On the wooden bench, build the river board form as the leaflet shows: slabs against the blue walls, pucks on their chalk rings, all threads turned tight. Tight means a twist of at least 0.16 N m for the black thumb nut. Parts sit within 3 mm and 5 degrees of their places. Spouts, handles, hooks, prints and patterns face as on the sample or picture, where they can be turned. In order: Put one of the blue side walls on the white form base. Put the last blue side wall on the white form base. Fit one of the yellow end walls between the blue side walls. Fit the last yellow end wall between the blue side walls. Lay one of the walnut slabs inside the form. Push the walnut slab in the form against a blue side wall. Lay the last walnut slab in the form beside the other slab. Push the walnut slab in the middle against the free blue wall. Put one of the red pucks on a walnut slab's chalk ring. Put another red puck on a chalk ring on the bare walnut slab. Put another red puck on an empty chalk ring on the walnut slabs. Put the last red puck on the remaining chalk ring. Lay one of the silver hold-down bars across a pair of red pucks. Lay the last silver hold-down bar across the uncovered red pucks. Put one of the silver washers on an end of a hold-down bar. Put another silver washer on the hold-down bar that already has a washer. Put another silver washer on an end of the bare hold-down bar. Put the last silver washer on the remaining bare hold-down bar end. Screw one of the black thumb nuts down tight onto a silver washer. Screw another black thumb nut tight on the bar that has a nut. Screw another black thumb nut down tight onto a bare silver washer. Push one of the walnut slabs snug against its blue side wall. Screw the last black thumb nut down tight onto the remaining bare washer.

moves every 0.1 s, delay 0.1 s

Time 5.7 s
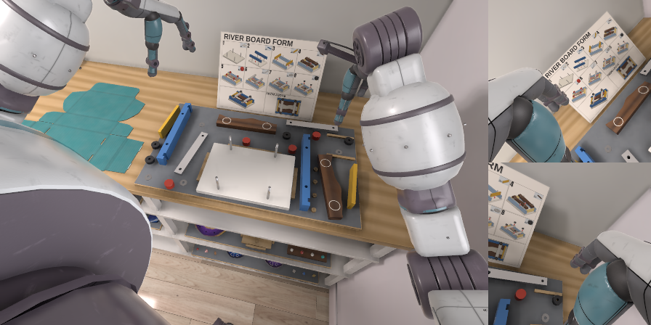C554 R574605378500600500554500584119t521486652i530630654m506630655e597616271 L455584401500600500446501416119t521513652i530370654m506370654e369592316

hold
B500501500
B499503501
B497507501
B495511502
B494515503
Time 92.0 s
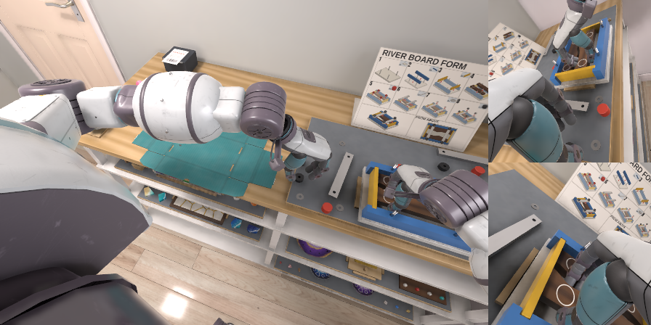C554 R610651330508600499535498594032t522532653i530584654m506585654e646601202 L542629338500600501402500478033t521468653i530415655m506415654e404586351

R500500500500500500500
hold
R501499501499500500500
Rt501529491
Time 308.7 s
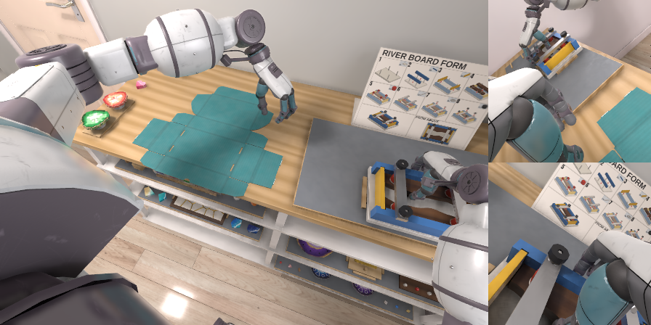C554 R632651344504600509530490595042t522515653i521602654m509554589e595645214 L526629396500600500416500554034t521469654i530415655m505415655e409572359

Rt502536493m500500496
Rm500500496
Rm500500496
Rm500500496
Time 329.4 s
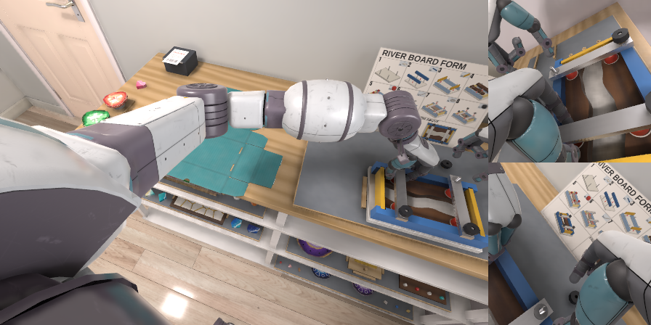C554 R664636352500600499478501598038t521519653i522598655m509554593e625619232 L619646349500600501400500502014t517466653i524420655m509444578e479593358

R521524536501483499500t500503500 L500488500t501503500i500497500e500492504
R516528528501487500500i500496500 L500476500i499497500e501487507
R512528521501490500500t501513498i502487498m500500497 L499469499t501500500m500501505e501485508
R506526511t500501500i500499500m500501500 L499468499t502500500m500502509e501486507
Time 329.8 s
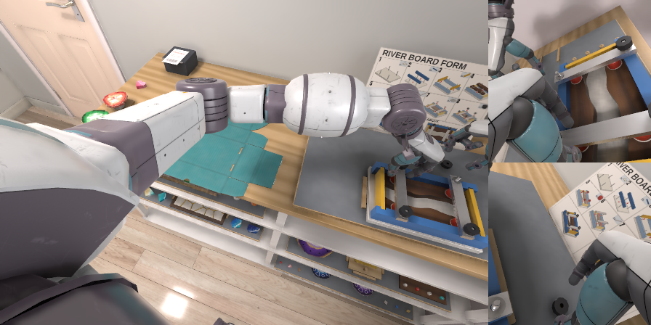C554 R672645365500600499457500590032t521521653i522593655m509554593e627607250 L619639348501600501400501501018t518469653i524417655m509444578e479590359

R503518505500498499500i499503500m500500501 L497472501i499499500m500501511
R501509501i499507501 L489480505t502500500
L478489510m500500503
R499502500500500499500 L464496516499501500500m500500503
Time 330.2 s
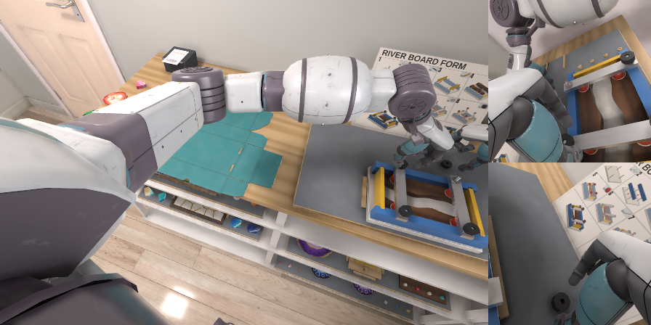C554 R673652367500600499454501589031t521522653i522594655m509554593e626604255 L616630350500600501400500501018t520469653i523415655m509446590e478585362

L456498520
L450501522e451494507
L450501522m500499501
L450500522500501501500
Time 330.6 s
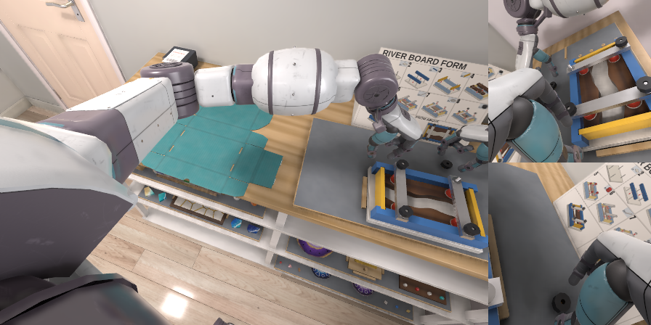C554 R673652367501600499454501589032t521522653i522594655m509554593e627604255 L599629357501600501400501502017t521469653i523415655m509446592e462584365

L450501522
L451500522
L452501521499501500500
L458501519
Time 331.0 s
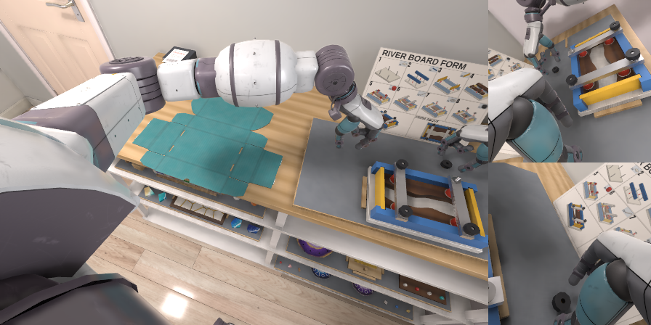C554 R673652367501600500454501589032t521522653i522594655m509554593e626604255 L578629366501600501400501503018t521469653i523415655m509446593e441582365

L465500517e467490497
L475500511
L483500507
L492501503
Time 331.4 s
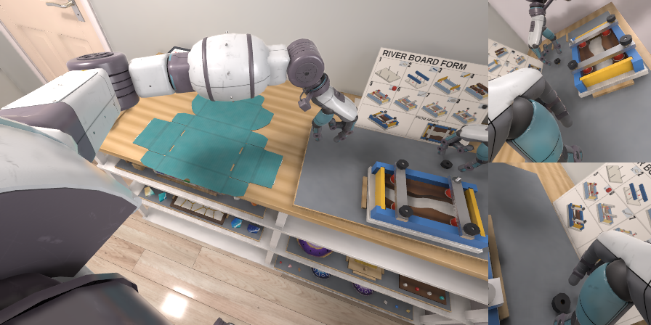C554 R673652367501600500454501589032t521522653i522594655m509554593e627604255 L566629371501600501400501504018t521469653i523415655m509446593e427578364

L497500502
hold
hold
hold
R500506500t500506500i500496500
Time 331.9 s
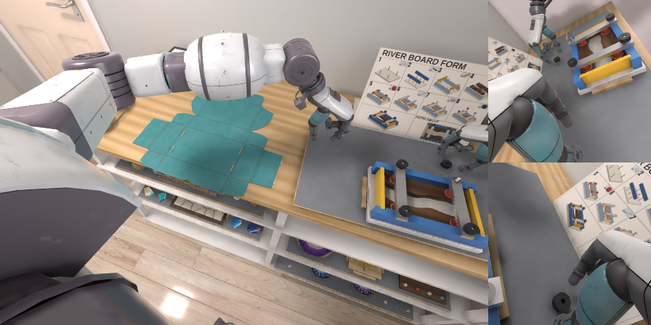C554 R673652367501600499454501589032t521522653i522594655m509554593e626604255 L564629372501600500400501504018t521469653i523415655m509446593e425578363

R501512500501500501500t500507500i500495500
R500515500t500507500i500495500
R501511500t500505500i501495500
R500506500t500504500i501495500
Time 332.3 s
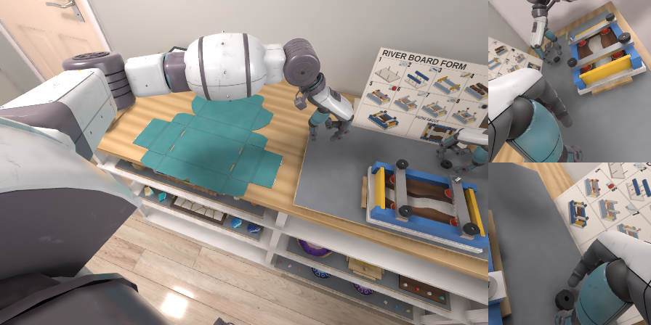C554 R673656367500600500454500589024t521528653i522590655m509554593e626604255 L564629372501600500400501504018t521469653i523415655m509446593e425578363

Rt500504500i501495500
Rt500505500i500495500
Rt500505500i500495500
Rt500505500i500495500
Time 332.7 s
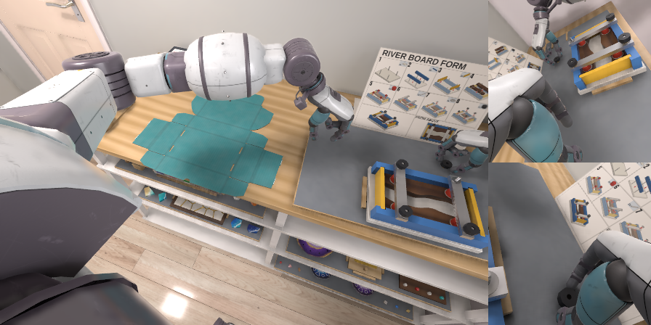C554 R673657367500600500454500589016t521533654i523584655m509554593e626605255 L564629372501600500400501504018t521469653i523415655m509446593e425578363

Rt500505500i501495500
Rt500504499i500497499m500500499
Rt501510497i502491497m500500497
Rt501515495i502485495m500499496
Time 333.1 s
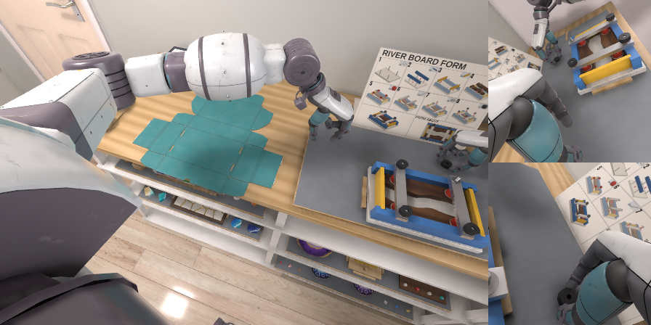C554 R673657367500600500454500589012t521536654i523581655m509554593e626605255 L564629372501600500400501504018t521469653i523415655m509446593e425578363

Rt501516495i502484495m500500496
Rm500500496
Rm500500496
Rm500500496
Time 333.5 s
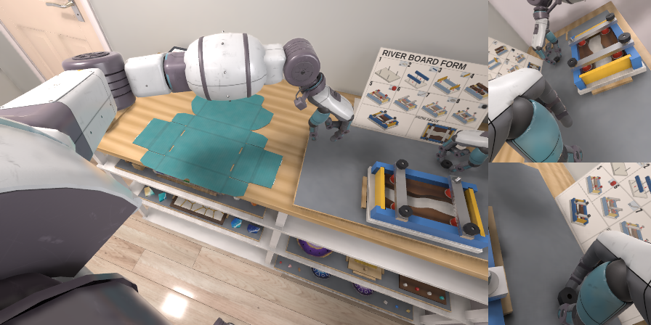C554 R673657367500600500454500589010t521537653i523580654m509554588e626605255 L564629372501600500400501504018t521469653i523415655m509446593e425578363

R500499500m500500496
R500494500
R500487500t502515496m500500496
R500477499
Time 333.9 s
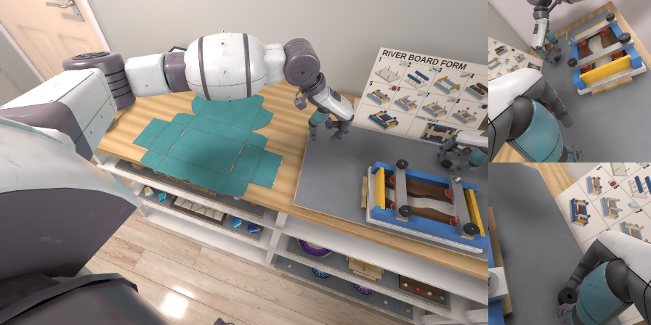C554 R673657367500600500454500589010t521537653i523580654m509554583e626605255 L564629372501600500400501504018t521469653i523415655m509446593e425578363

R498469496
R493462488m500501498
R486461478
R481466467
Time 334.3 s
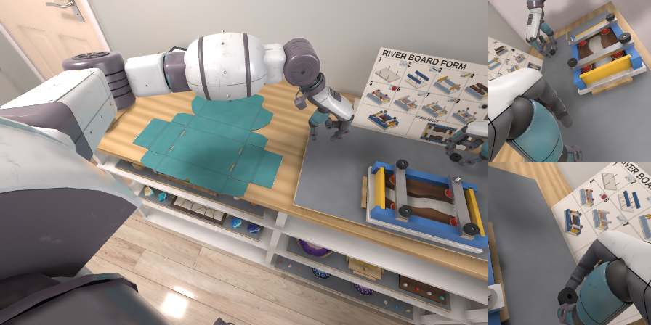C554 R672645366501600501454500589010t521537653i523580654m509554580e628605252 L564629372501600500400501504018t521469653i523415655m509446593e425578363

R477474461 L500500499
R477484461499500501500
R479492465e496521469
R483498473
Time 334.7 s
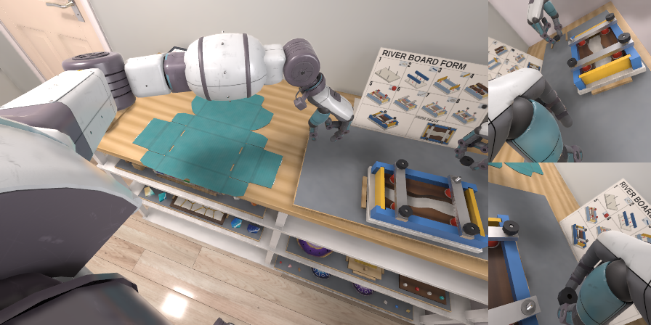C554 R664634352501600501454500589010t521537653i523580654m509555579e629613238 L564629372501600500400501504018t521469653i523415655m509446593e425578363

R488501481
R494503490
R498506496
hold
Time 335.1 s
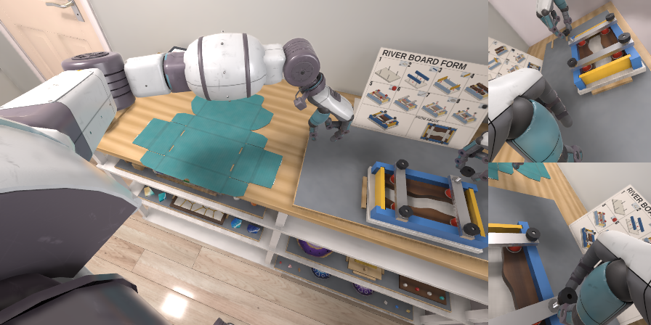C554 R659633343501600500454500589010t521537653i523580654m509555579e627618229 L564629372501600500400501504018t521469653i523415655m509446593e425578363

R500503501
hold
R500500500
hold
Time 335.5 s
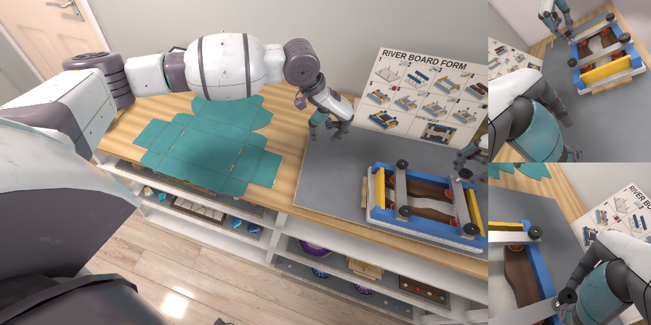C554 R658634343500600500454500589010t521537653i523580654m509555579e627619229 L564629372501600500400501504018t521469653i523415655m509446593e425578363

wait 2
R500501499
R499502499501500501500
R499504499
R500506500
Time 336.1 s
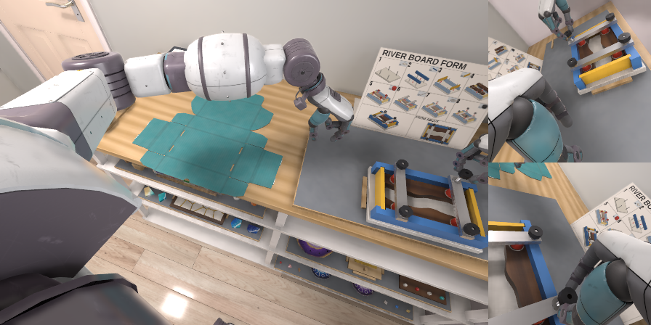C554 R658635342500600500454500589010t521537653i523580654m509555579e627619229 L564629372501600500400501504018t521469653i523415655m509446593e425578363

R500507500
R500507500t503516496i502485496m500501500
R500506500
R500506500
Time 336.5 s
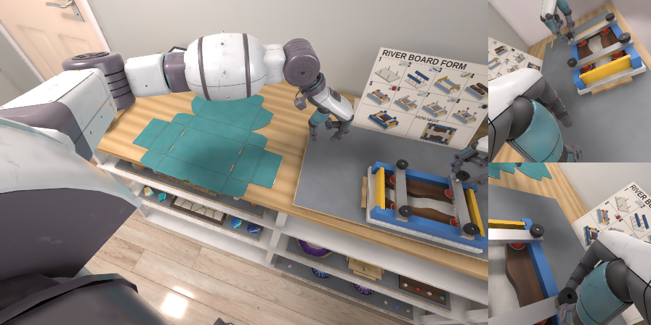C554 R658637343499600501454499589010t521537653i523580654m509555579e626620228 L564629372501600500400501504018t521469653i523415655m509446593e425578363

R500506500
hold
hold
Rt502514496i502486496
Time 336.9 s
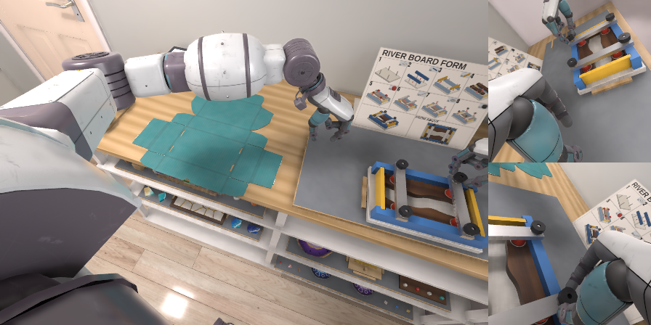C554 R658639343499600501454499589010t522538653i523580654m509556579e626620228 L564629372501600500400501504018t521469653i523415655m509446593e425578363

R500501500500501500500t501506499i501493499
Rt500499500i500501500
R499500500500500500500
R498497500499499499500
R496493501t501500500i500501500
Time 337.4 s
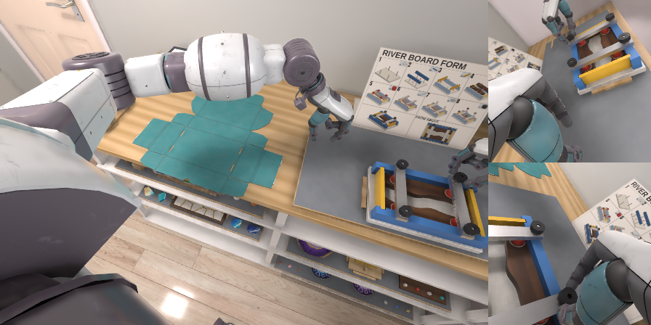C554 R658639343499600501455499589013t521536653i523582655m509556579e626620228 L564629372501600500400501504018t521469653i523415655m509446593e425578363

R488492503499500499500t501499500i500502500
R480494505t500494500i499505500m500499502
R478497509t500494499m500499507
R483499514m500498509
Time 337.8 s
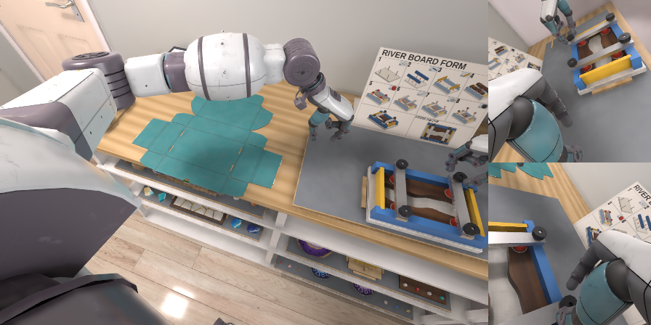C554 R654637343501600500454501589019t521530654i523584655m509556579e625621229 L564629372501600500400501504018t521469653i523415655m509446593e425578363

R491500518t501498499m500499509
R497501520t501500500m499500507
R504501518t499502500m500500503
R511501516t496504500m500501503
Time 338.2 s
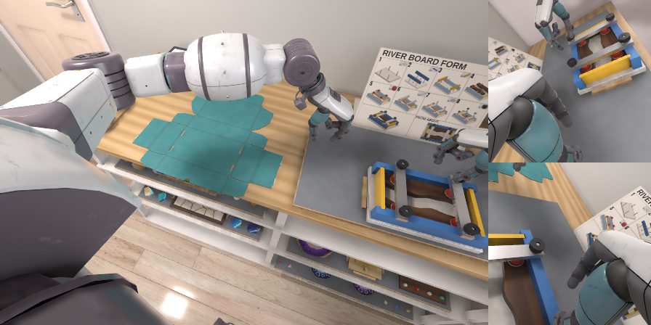C554 R650636350501600499454501589026t525525653i522587655m509554590e624620233 L564629372501600500400501504018t521469653i523415655m509446593e425578363

R517501510t494503500
R520501504t494500500
R519501495
R517501489t496496501
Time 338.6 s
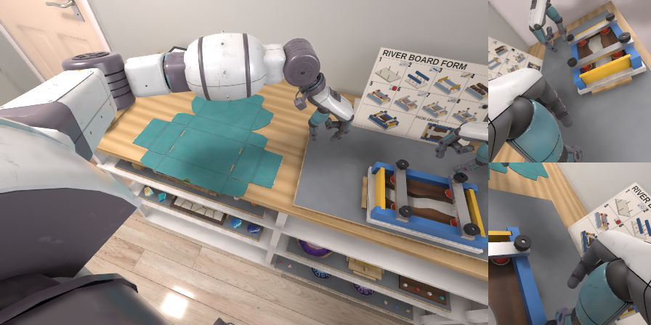C554 R655636354500600499454501589018t522533652i522587655m509555593e625617238 L564629372501600500400501504018t521469653i523415655m509446593e425578363

R511501484t499495501
R504500481t500495501
R496501481t502495501
R490501484
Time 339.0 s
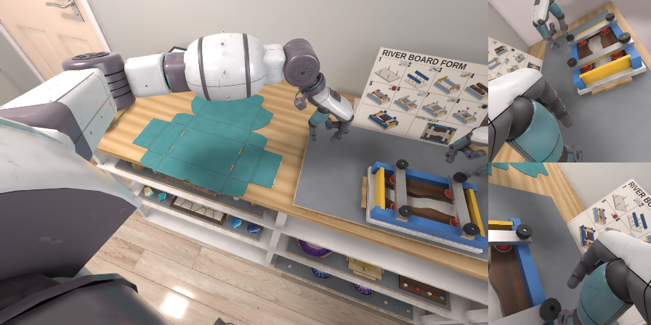C554 R659637349501600500454501589020t518530653i522587655m509555593e627617234 L564629372501600500400501504018t521469653i523415655m509446593e425578363

R484501491t503496501
R482501496t504498501e491510496
R482500504t504500500
R484501510t504502500
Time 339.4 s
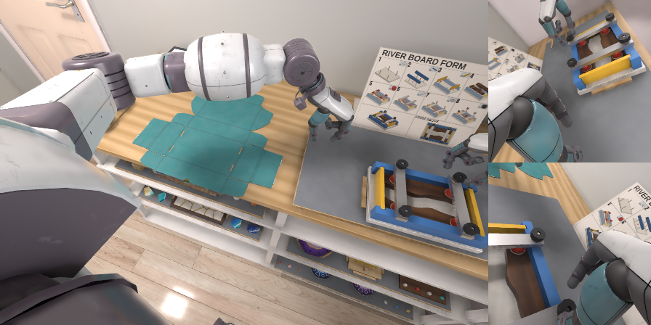C554 R654637345501600500454501589026t519525654i522587655m509555593e625620230 L564629372501600500400501504018t521469653i523415655m509446593e425578363

R489500517t502503499
R496500519t501504499
R505500518t500505499
R511501515t497504499
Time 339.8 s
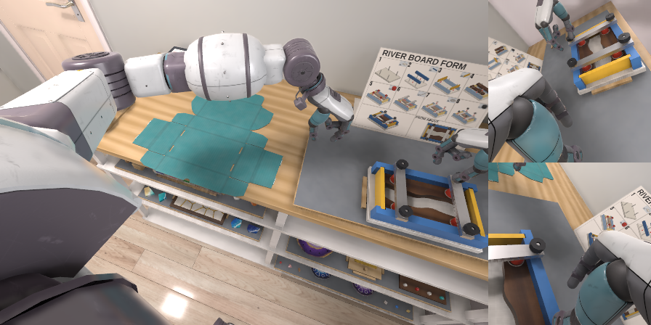C554 R649637350501600499454501589025t525526654i522587655m509555593e623621234 L564629372501600500400501504018t521469653i523415655m509446593e425578363

R517501510t495502500
R519501504t495500500
R519501496t495499500
R516501489t496496501
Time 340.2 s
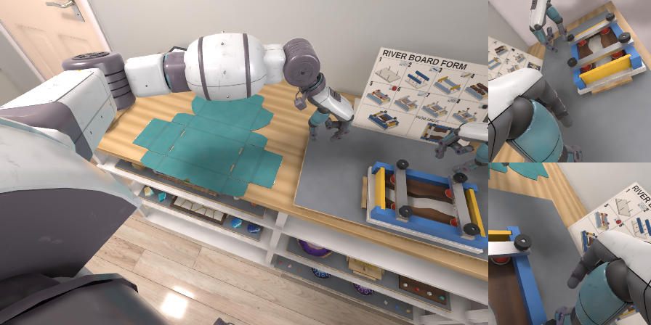C554 R655637354500600499454501589018t524533653i522587655m509555593e625617238 L564629372501600500400501504018t521469653i523415655m509446593e425578363

R511501483t497494501
R504501481t499493501
R497501481t501494501
R490501484t502494501
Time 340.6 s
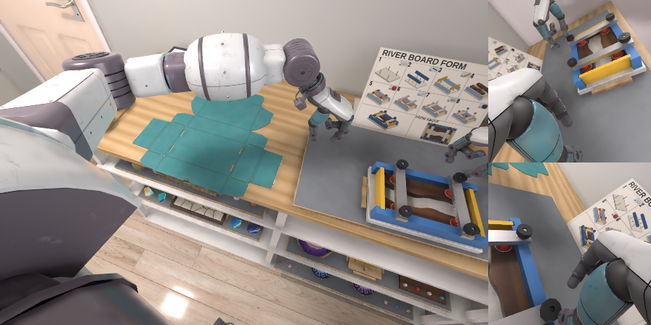C554 R659637349501600500454501589020t518531653i522587655m509555593e626617234 L564629372501600500400501504018t521469653i523415655m509446593e425578363

R484500490t503496501
R481501497t504498500
R482500505t503501500
R485501510t502503500
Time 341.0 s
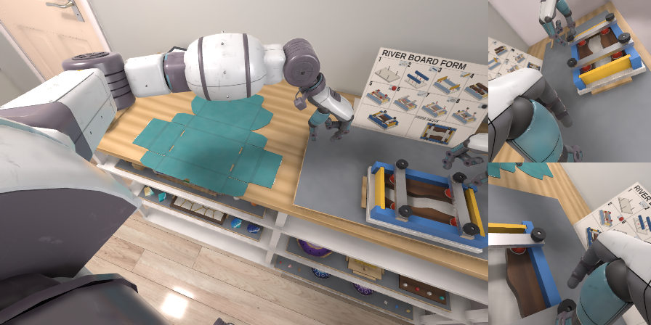C554 R654637345501600500454501589026t520524654i522587655m509555593e625621229 L564629372501600500400501504018t521469653i523415655m509446593e425578363

R490500515t501504500
R496500518
R504501519t500505499
R511501516t497505499
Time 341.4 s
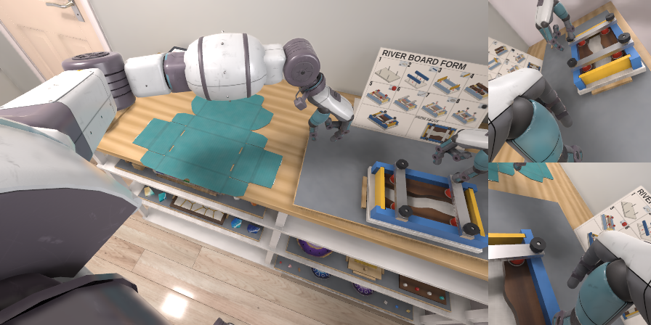C554 R649637350501600499454501589025t525526654i522587655m509555593e623621233 L564629372501600500400501504018t521469653i523415655m509446593e425578363

R517501511t495503499
R520501504t495501500
R519501496t496499500
R516501489t496496500
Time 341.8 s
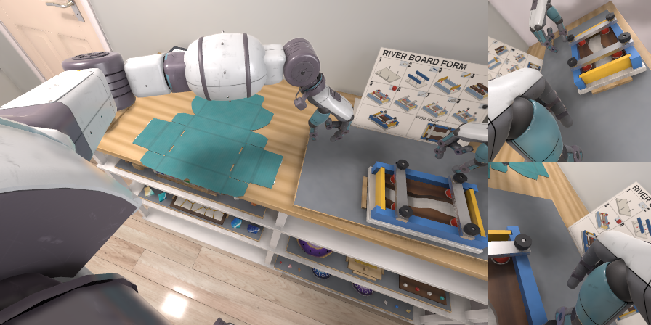C554 R655637354500600499454501589018t523533652i522587655m509555593e625617238 L564629372501600500400501504018t521469653i523415655m509446593e425578363

R511501483t498494501
R505500481t500493501
R496501481
R489501484t502495501
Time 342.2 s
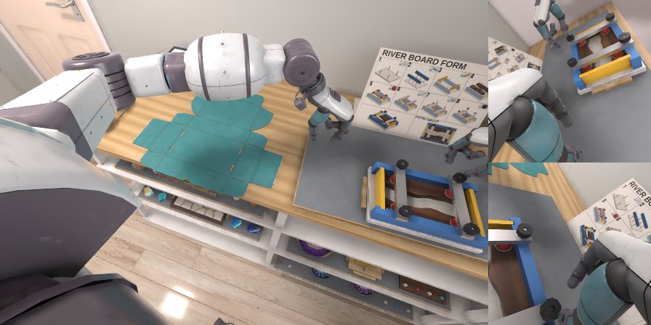C554 R659637349501600500454501589020t518531653i522587655m509555593e627617234 L564629372501600500400501504018t521469653i523415655m509446593e425578363

R484501490t503496501
R483501495t504498501
R489501495t504500500e494507495
R498503493t504502500
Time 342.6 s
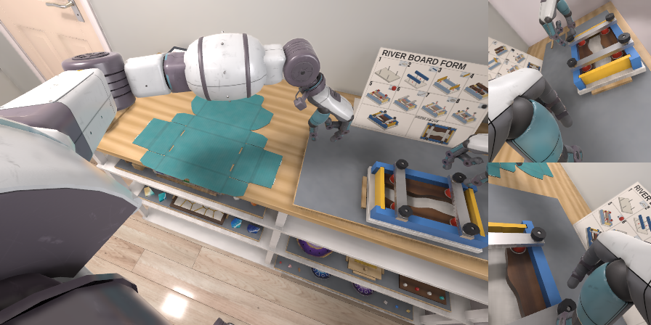C554 R654637344501600500454501589026t519525654i522587655m509555593e625620229 L564629372501600500400501504018t521469653i523415655m509446593e425578363

R510505496t501503500
R517508501
R514506503t499502500
hold
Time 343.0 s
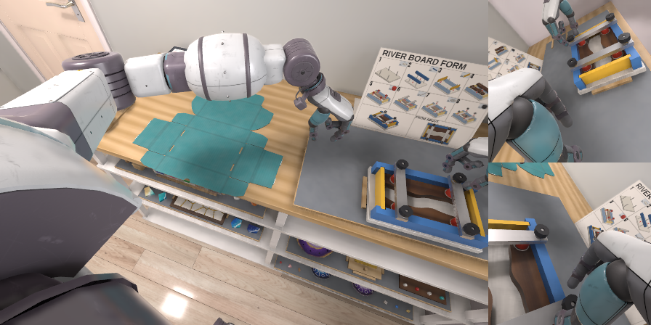C554 R656639343501600500454501589023t522528654i522587655m509555593e625621228 L564629372501600500400501504018t521469653i523415655m509446593e425578363

hold
hold
hold
R501497499
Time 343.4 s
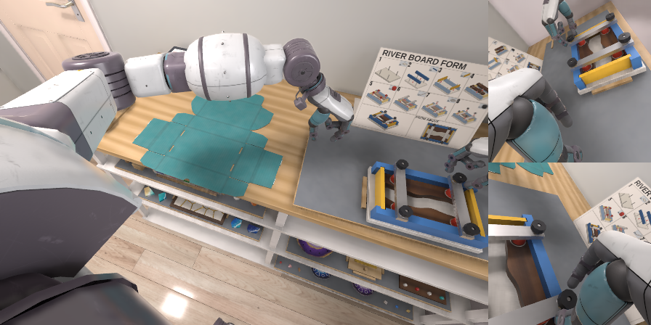C554 R658640343501600500454501589023t522528654i522587655m509555593e626620229 L564629372501600500400501504018t521469653i523415655m509446593e425578363

R499494499
R490493500
R481496503
R479498509
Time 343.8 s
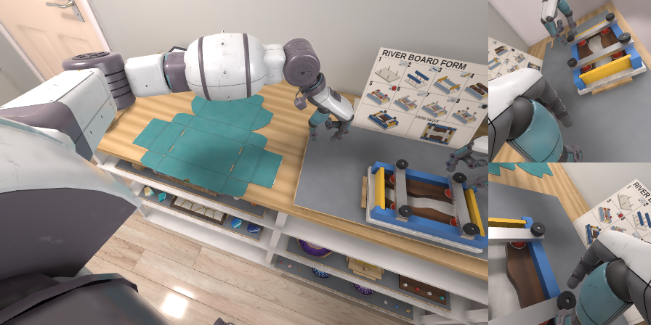C554 R657638343501600500454501589023t522528654i522587655m509555593e625620229 L564629372501600500400501504018t521469653i523415655m509446593e425578363

R484499514
R491499518
R496501519t499502499
R504501519t498503499
